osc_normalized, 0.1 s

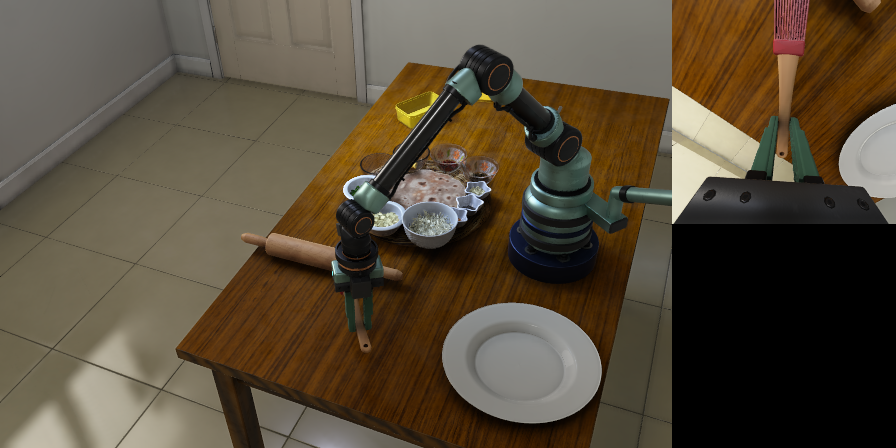R 466 47 87, 3 0 -100, -95 30 -3, 16. Camera 820 843 1017, -30 -72 -63, -90 43 -8

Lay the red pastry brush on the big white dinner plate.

[-0.087, 0.108, 0.006, 0.011, -0.008, -0.111, 1.00]
